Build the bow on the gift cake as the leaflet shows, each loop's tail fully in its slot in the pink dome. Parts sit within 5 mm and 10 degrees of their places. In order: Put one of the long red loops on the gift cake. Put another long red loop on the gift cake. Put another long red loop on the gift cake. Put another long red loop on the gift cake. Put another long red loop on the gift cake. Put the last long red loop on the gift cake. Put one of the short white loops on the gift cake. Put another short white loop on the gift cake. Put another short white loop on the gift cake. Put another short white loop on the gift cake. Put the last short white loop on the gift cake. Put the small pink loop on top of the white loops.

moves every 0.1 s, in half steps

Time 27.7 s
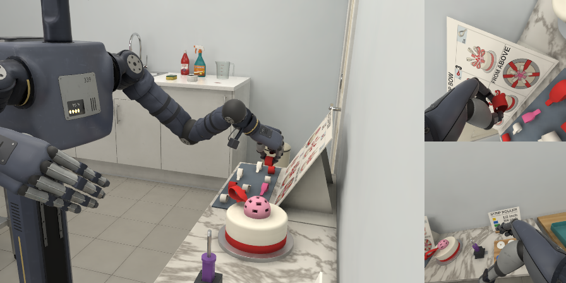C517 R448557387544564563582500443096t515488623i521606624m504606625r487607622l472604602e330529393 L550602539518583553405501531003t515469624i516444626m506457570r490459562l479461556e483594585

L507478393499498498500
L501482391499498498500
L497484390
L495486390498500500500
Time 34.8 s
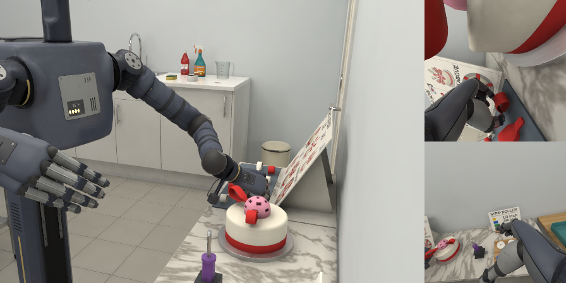C517 R448557387544564563582500443096t515488623i521606624m504606625r487607622l472604602e330529393 L538631527524571566406500534018t515476624i515430626m507457574r490460566l478461559e490588583

L500510500
hold
hold
hold
Lt499495500i500506500
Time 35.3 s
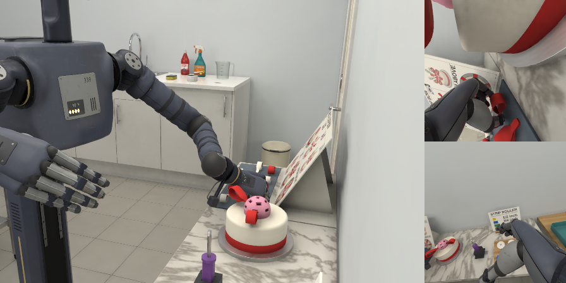C517 R448557387544564563582500443096t515488623i521606624m504606625r487607622l472604602e330529393 L538632527524571566406500534017t515476624i515430626m507457574r490460566l478461559e489588583

hold
Lt500495500i501506500
Lt501495500i501506500
Lt500496500i500506500
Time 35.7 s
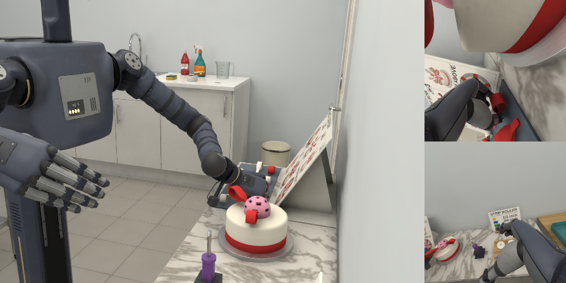C517 R448557387544564563582500443096t515488623i521606624m504606625r487607622l472604602e330529393 L538632527524571566406500534009t515471625i516437626m507457574r490460566l478461559e489588583

Lt500499500i500502500
Lt500497499i500504498m500500499r500499499l501500499
Lm500500497r500500498l501500498
L500494500t501495499i501505499r500500497
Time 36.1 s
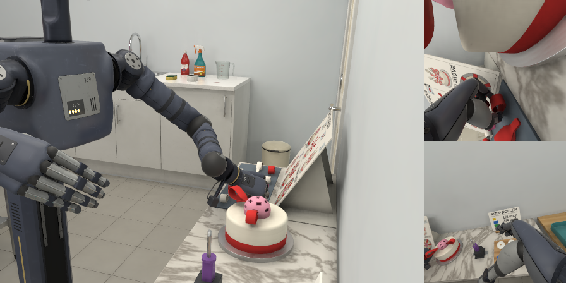C517 R448557387544564563582500443096t515488623i521606624m504606625r487607622l472604602e330529393 L538632527524571566406500534006t515469624i516440625m507457573r490460565l479461558e489588583

L500486500m500500497r500500497l500500498
L500476500t500496499
L500466500m500500498r500499498
L500464500
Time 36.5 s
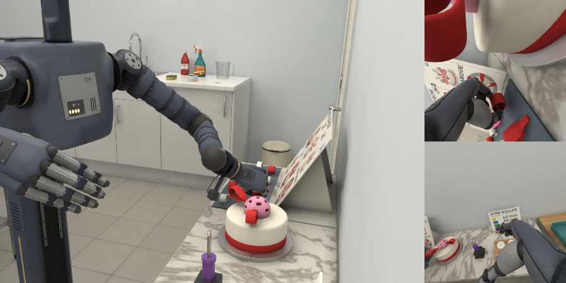C517 R448557387544564563582500443096t515488623i521606624m504606625r487607622l472604602e330529393 L538626527524571566406500534003t515467624i516442625m507457570r490459562l479461556e490587583

L500470500
L500482500
hold
hold
L500498500
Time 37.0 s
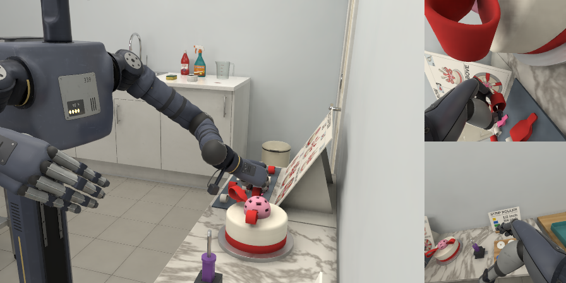C517 R448557387544564563582500443096t515488623i521606624m504606625r487607622l472604602e330529393 L538623527524571566406500534003t515467624i516442625m507457569r490459562l479461556e491586583

Le505492503
L500500500
hold
hold
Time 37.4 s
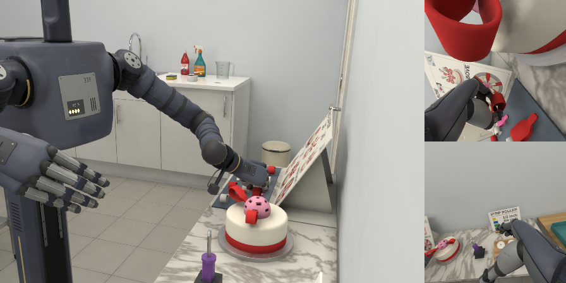C517 R448557387544564563582500443096t515488623i521606624m504606625r487607622l472604602e330529393 L538623527524571566406500534003t515467624i516442625m507457569r490459562l479461556e492585583

hold
L499482494500504500500
L497462485498510500500
L493444468498520500500
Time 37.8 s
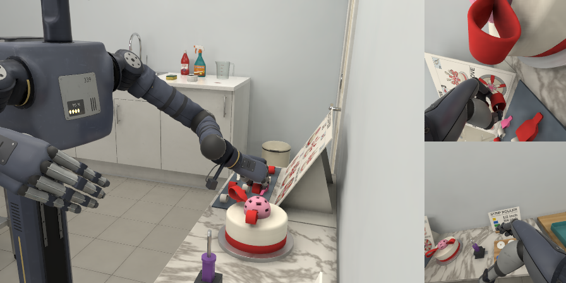C517 R448557387544564563582500443096t515488623i521606624m504606625r487607622l472604602e330529393 L538618525527571564408500539003t515467624i516442625m507457569r490459562l479461556e493584583

L489436452498530500500
L482436436496536499500
L478442429496538499500
L471452423496538501500
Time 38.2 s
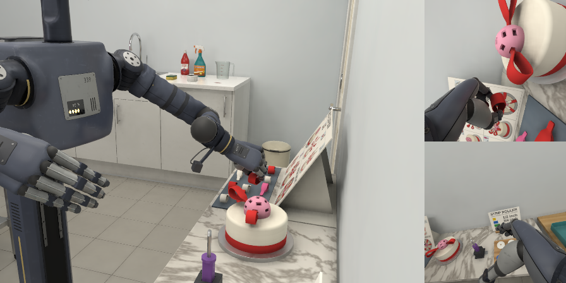C517 R448557387544564563582500443096t515488623i521606624m504606625r487607622l472604602e330529393 L534605511544573553421502562003t515467624i516442625m507457569r490459561l479461556e496581580

L467458422496538501500e516488469
L461466421496538501500e514490466
L455474422496538501500
L449482422496538501500
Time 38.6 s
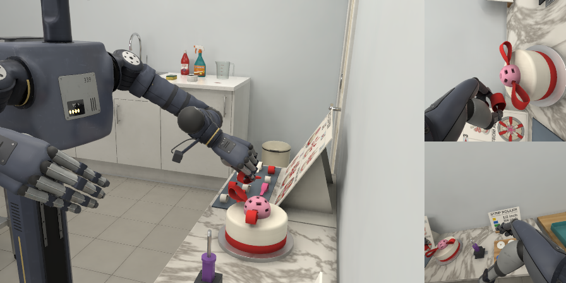C517 R448557387544564563582500443096t515488623i521606624m504606625r487607622l472604602e330529393 L526598493556574537442503581003t515467624i516442625m507457569r490459561l479461556e498579573

L446490424496538501500
L443502427495538503500
L440512432497538503500
L442526441498536501500e496510483
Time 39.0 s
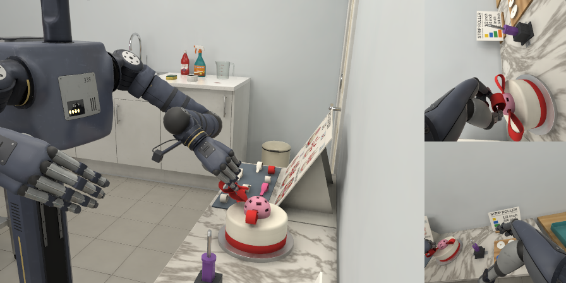C517 R448557387544564563582500443096t515488623i521606624m504606625r487607622l472604602e330529393 L514599477563576519466505594003t515467624i516442625m507457569r490459561l479461556e498582566

L454536452496532501500
L480538471497524503500
L503534488500514502500
L509520498
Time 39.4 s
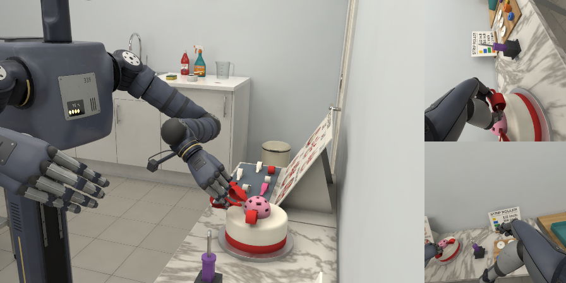C517 R448557387544564563582500443096t515488623i521606624m504606625r487607622l472604602e330529393 L510607471564576509481505598003t515467624i516442625m507457569r490459561l479461556e497583566

hold
L501500502498500501500
hold
hold
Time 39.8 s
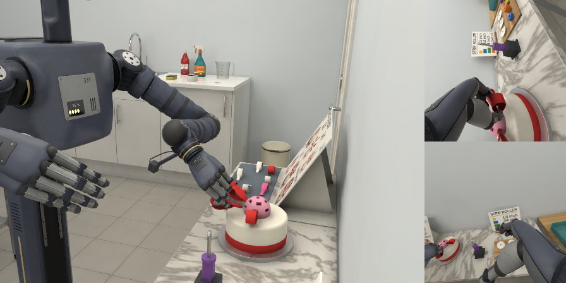C517 R448557387544564563582500443096t515488623i521606624m504606625r487607622l472604602e330529393 L510607471564577508481506598003t515467624i516442625m507457569r490459561l479461556e497583568

L506500501
L512502501502498500500
L516502502
L514502501
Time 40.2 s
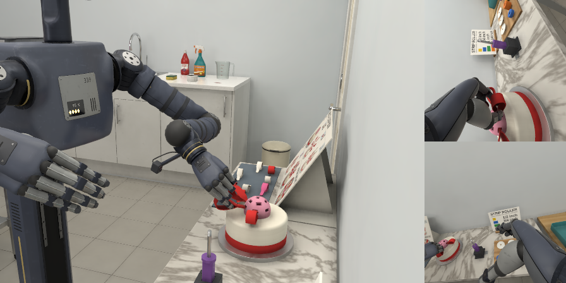C517 R448557387544564563582500443096t515488623i521606624m504606625r487607622l472604602e330529393 L513607471563577509480505598003t515467624i516442625m507457569r490459561l479461556e497583568

L516504504
L517504506
L517504506
L514504503
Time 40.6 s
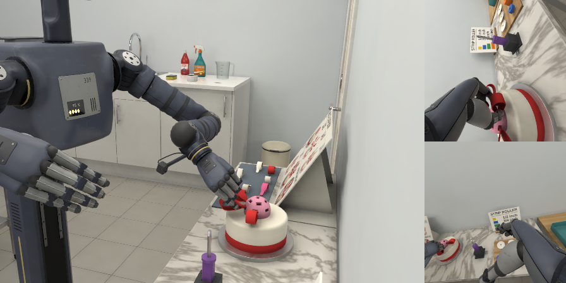C517 R448557387544564563582500443096t515488623i521606624m504606625r487607622l472604602e330529393 L516608472563577509480505598003t515467624i516442625m507457569r490459561l479461556e497582569

hold
hold
hold
L504502501t500501500i500499500m500500501r500500501
Lt500505500i499493500m500500502r500500502l500500502
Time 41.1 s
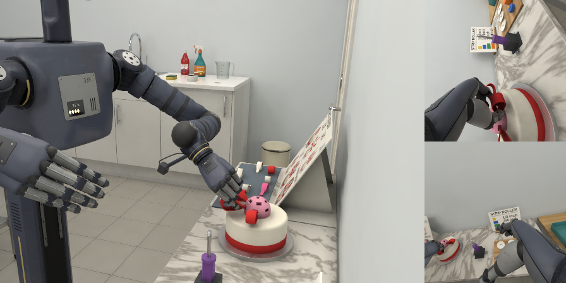C517 R448557387544564563582500443096t515488623i521606624m504606625r487607622l472604602e330529393 L516608472563577509480505598003t516467624i516442625m507457569r490459562l479461556e497582570

Lt500508500i499489500m499499503l500501502
Lt499509501i499488501m500500502r500500502l500501502
L500500500t500505500i499491500m500500502r499500502l500500502
Lt500502500i500497500m500500502
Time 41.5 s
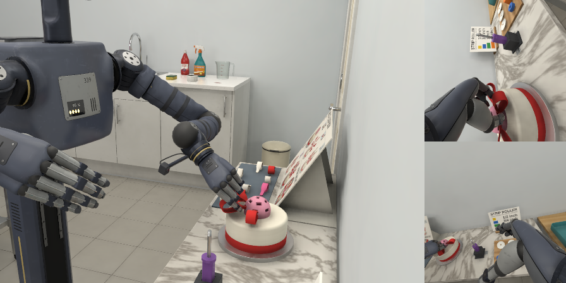C517 R448557387544564563582500443096t515488623i521606624m504606625r487607622l472604602e330529393 L517609472563577509480505598017t515476624i515430626m507456572r490459564l478461559e497582570

Lr500500502
L500496500i500501500
L499482504498496500500m500500501
L502466511496492499500
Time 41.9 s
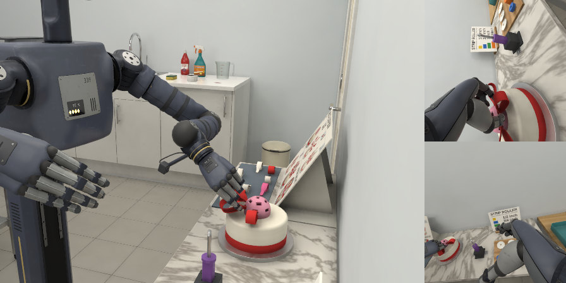C517 R448557387544564563582500443096t515488623i521606624m504606625r487607622l472604602e330529393 L517607473563577509479506598018t515476624i515430625m506456574r490459566l478461560e497582570

L519460531492482498500
L540462555490470500500
L547480579489460502500e497488547
L546498593491456502500
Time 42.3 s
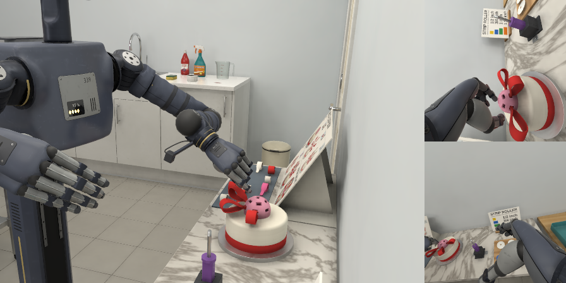C517 R448557387544564563582500443096t515488623i521606624m504606625r487607622l472604602e330529393 L523600484561578516460512591018t515476624i515430625m506456574r490459566l478461560e498580576

L534514599493452504500
L524526600495450505500
L513534600499446506500
L506542598502444509500
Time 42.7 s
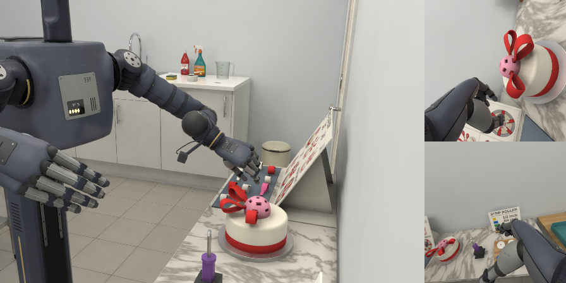C517 R448557387544564563582500443096t515488623i521606624m504606625r487607622l472604602e330529393 L529605506549581533430514570018t515476624i515430625m506456574r490459566l478461560e493581586

L497552592506442510500e483516512
L492558586510442511500
L489560571512446511500
L489558555510454509500
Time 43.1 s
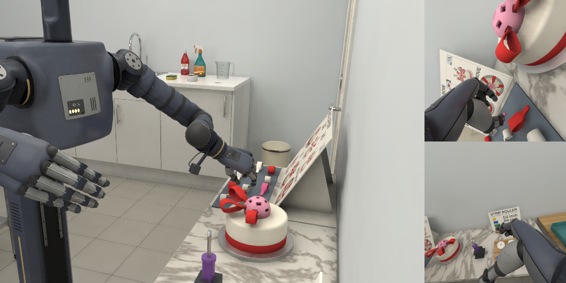C517 R448557387544564563582500443096t515488623i521606624m504606625r487607622l472604602e330529393 L527617525524582552407505536018t515476624i515430625m506456574r490459566l478461560e489585588

L492548533509470506500
L496536518505484503500
L498520508503492503500
L498508501
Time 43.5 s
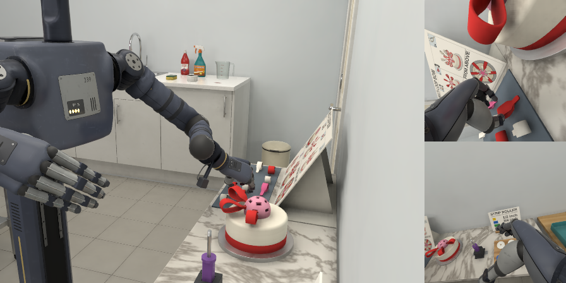C517 R448557387544564563582500443096t515488623i521606624m504606625r487607622l472604602e330529393 L525624530513580559402501521018t515476624i515430625m506456574r490459566l478461560e487589587

L498502500500500500500
L500500500
L500502500t500501500
L500518498
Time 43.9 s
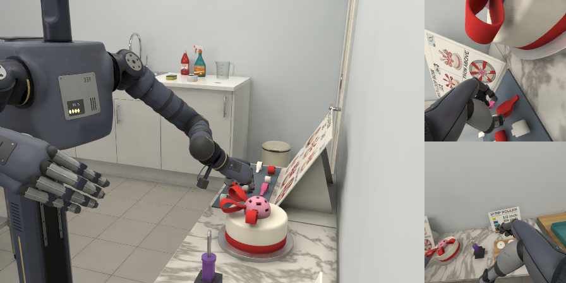C517 R448557387544564563582500443096t515488623i521606624m504606625r487607622l472604602e330529393 L525625530513580559402501521018t515476624i515430625m506456574r490459566l478461560e487589587

L499534498
L498534500
L500524500
L500514500
